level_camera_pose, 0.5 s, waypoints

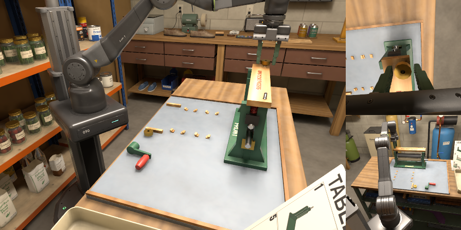R 328 229 835, 0 100 0, 94 1 -33, 41. Base. Camera 468, -1 47 88, 100 1 0
R582557459500600500594501467041 B500500500

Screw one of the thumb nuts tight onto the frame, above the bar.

R582557459499600500567500574041
